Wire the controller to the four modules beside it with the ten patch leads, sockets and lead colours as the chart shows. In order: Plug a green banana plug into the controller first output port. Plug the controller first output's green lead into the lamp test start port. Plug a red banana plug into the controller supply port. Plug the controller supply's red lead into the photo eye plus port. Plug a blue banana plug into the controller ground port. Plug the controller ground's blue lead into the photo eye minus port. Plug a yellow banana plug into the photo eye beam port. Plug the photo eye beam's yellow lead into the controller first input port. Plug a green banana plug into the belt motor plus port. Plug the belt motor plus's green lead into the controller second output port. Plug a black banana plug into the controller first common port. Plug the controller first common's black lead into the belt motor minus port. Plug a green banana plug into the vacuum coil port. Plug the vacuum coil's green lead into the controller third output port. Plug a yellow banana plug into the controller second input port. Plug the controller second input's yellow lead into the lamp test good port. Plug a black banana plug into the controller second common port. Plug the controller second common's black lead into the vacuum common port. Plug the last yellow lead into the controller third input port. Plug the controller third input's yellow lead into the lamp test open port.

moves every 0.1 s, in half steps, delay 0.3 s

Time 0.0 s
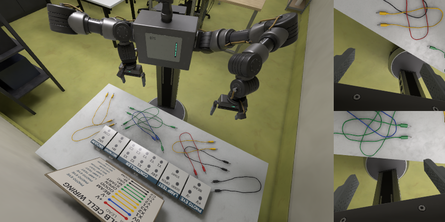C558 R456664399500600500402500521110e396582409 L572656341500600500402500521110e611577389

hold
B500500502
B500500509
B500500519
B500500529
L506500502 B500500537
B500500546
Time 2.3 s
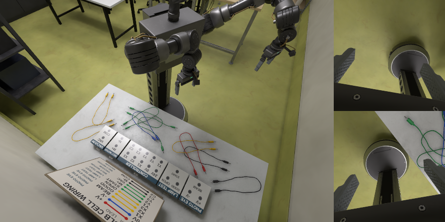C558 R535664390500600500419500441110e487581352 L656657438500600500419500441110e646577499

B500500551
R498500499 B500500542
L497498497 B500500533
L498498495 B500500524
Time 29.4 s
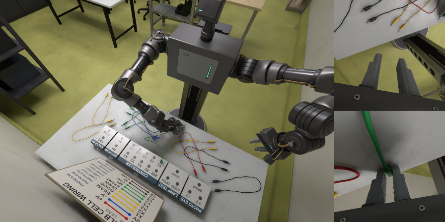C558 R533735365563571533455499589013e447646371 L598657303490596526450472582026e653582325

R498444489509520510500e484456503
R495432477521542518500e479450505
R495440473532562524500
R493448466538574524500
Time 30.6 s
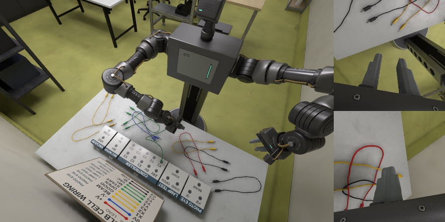C558 R531713351561579507552454572000e438635376 L598657303490596526450472582026e653582325

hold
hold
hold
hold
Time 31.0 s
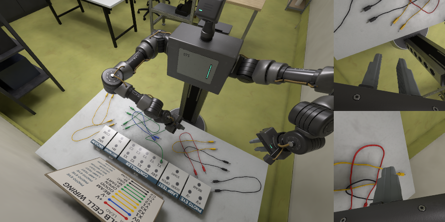C558 R531713351561579507552453571000e438635376 L598657303490596526450472582026e653582325

hold
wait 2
R487500519494482498500
R475502534486464497500
R471500539479446493500
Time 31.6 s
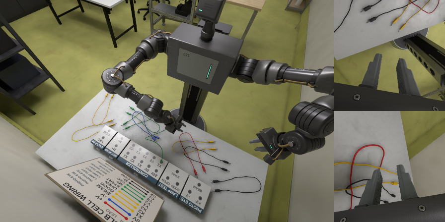C558 R531713351561579507552454572026e438635376 L598657303490596526450472582026e653582325

R475498536476434489500
R476498532473428486500
R479500529472426482500
R482502528474424478500
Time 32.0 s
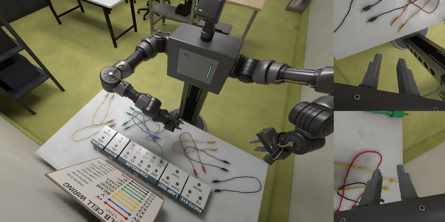C558 R526713357561578515528461588026e435632377 L598657303490596526450472582026e653582325

R482506528474424476500e523480483
R483516530475428474500e526486481
R487530531477436475500e524500481
R498546529486456480500e524522481
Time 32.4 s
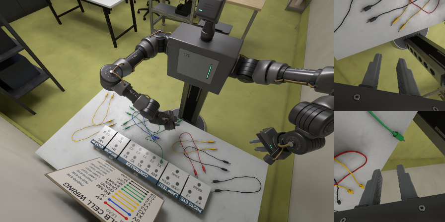C558 R522713363558575532474479594026e438629375 L598657303490596526450472582026e653582325

R507552524491474488500
R507538515496488494500
hold
R502502501
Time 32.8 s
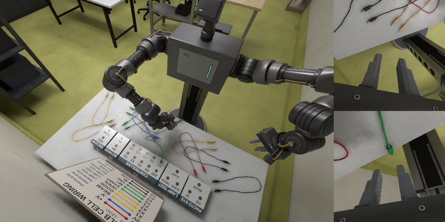C558 R520720369555571545438498579026e443632372 L598657303490596526450472582026e653582325

hold
hold
R511508510500502500500
R521516518502504501500
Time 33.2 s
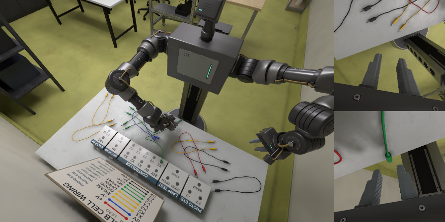C558 R521724370554571545436500577026e444633372 L598657303490596526450472582026e653582325

R529528525502506501500
R531534526500506500500
R526536524
R517532517500502500500
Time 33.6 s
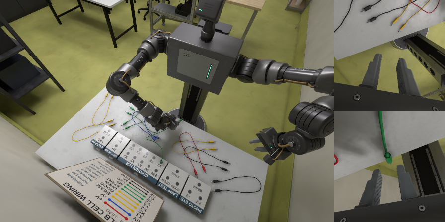C558 R525727373555571545437499578026e444637371 L598657303490596526450472582026e653582325

R512524508
R509516505
R503508503
hold
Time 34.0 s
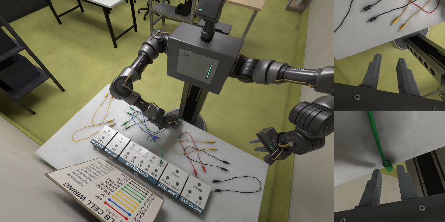C558 R529734376556570544439499579026e446643371 L598657303490596526450472582026e653582325

hold
R500500500500500500474
hold
hold
hold
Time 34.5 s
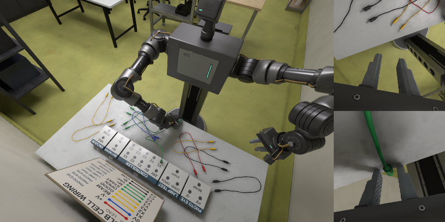C558 R530735377556571543439500579026e447644371 L598657303490596526450472582026e653582325

hold
hold
R499472496502508505500
R498444487507520511500
R497434478516540521500
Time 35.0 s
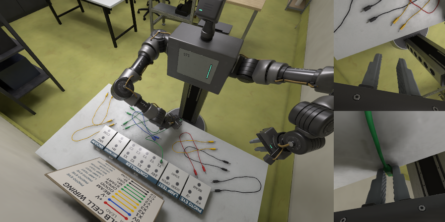C558 R530735377556571544439499579013e447644371 L598657303490596526450472582026e653582325

R495442471526560528500
R496450465531572532500
R495456460532576530500
R494462456532582528500e480474510
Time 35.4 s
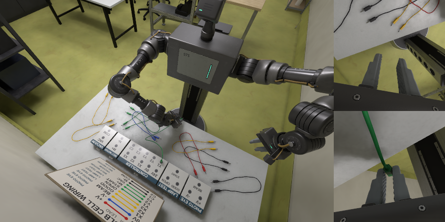C558 R529725374557573538457487589013e442637373 L598657303490596526451472582026e653582325

R495466454533582527500e487478508
R495470449533584522500e487484508
R493474447531584520500
R491478446533584516500
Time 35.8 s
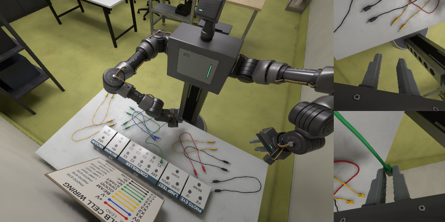C558 R528716365557579523515462591013e438632375 L598657303490596527450472582026e653582325

R493478442532586511500
R493482440532586507500
R492486440532586505500
R492488438532586501500
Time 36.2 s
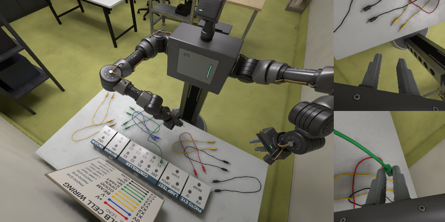C558 R527711354556582508566449556013e436631377 L598657303490596526450472582026e653582325

R493488436530588498500e503504497
R493490436529586495500e506506496
R491490435529586491500e506510494
R492494433528588487500
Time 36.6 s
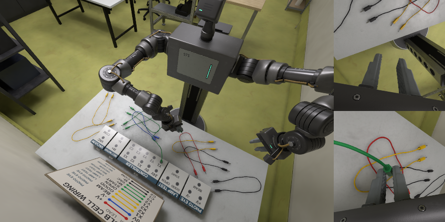C558 R525708341555583492583445496013e436633377 L598657303490596526450472582026e653582325

R492494433527588484500
R492494433526586481500
R492496433525584477500
R494498434524584474500
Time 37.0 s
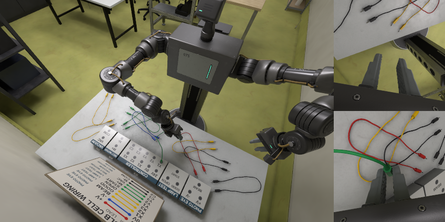C558 R523706328551583477558447439013e437636376 L598657303490596526450472582026e653582325

R491500435523584470500e515530495
R491502435522584467500e515528495
R492502438521582465500
R493506440520580462500
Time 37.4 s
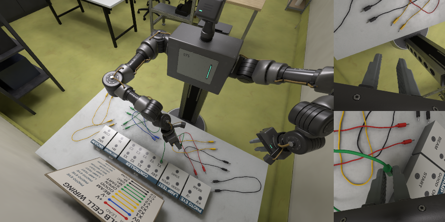C558 R522705314546580462503456410013e440642375 L598657303490596526450472582026e653582325

R493506440517580459500
R492510444515576457500
R493516449512568460500
R493530453507544473500
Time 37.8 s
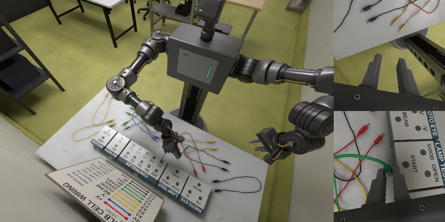C558 R520706301540576449443476421013e443650374 L598657303490596526450472582026e653582325

R495540460503520486500
R498530476499506496500
hold
hold
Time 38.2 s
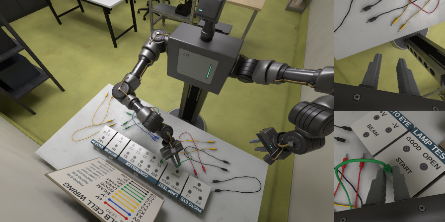C558 R518711291535571439414499450013e448660374 L598657303490596526450472582026e653582325

hold
hold
hold
hold
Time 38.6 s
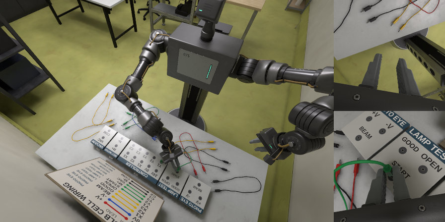C558 R518714289535571438413500451013e449661375 L598657303490596526451472582026e653582325

R500504500
R500508500
R500512500503500499500
R500512500e503500499
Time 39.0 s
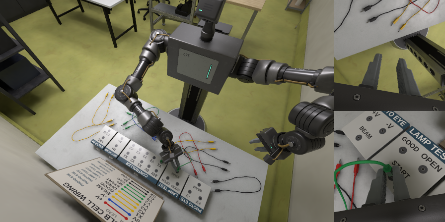C558 R518714289535571438413500451013e449661375 L598657303490596526450472582026e653582325

R500512500
R500510500
R501512503
R499512502
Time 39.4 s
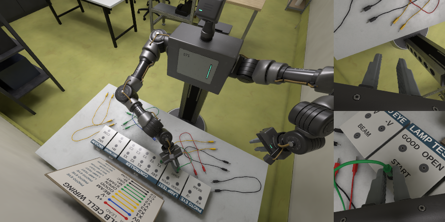C558 R518716288535571439413501451013e449662374 L598657303490596526450472582026e653582325

R500512500
R499512502500500500500
R499514502
R498518499
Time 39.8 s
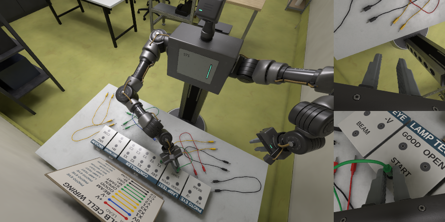C558 R519718289535571439413501451013e449663375 L598657303490596526450472582026e653582325

R500518500
R499516502
R499520502
R500524500
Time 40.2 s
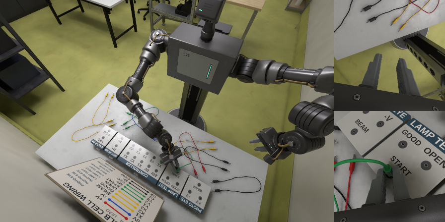C558 R519720289536570438413501451013e449665375 L598657303490596526451472582026e653582325

R498528499
R500528500
R498502499502500501500
hold
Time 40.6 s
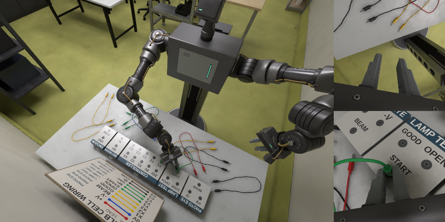C558 R519722288536570438413501451013e450666376 L598657304490596526451472582026e653582325

hold
R500502500
hold
hold
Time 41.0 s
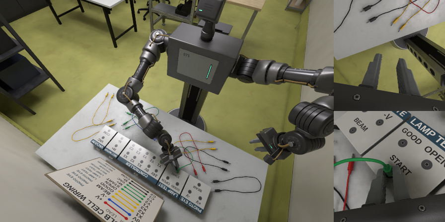C558 R519722288536570438413501451013e449666376 L598657303490596527450472582026e653582325

R499500502504500501500
R499498502
hold
hold
